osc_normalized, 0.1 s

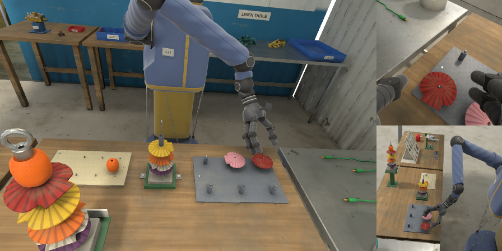R 734 373 106, 66 34 -67, 54 -83 12, 102, tips 0 -63 176, 15 61 178, -15 61 178. Base. Camera 1361 -15 655, -80 8 -60, 4 100 9

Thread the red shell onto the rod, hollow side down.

[0.018, 0.002, -0.036, 0.000, 0.000, 0.000, -0.34, 0.000, 0.000, 0.000, 0.000, 0.000, 0.000, 0.000, 0.000, 0.000, 0.000, 0.000, 0.000]
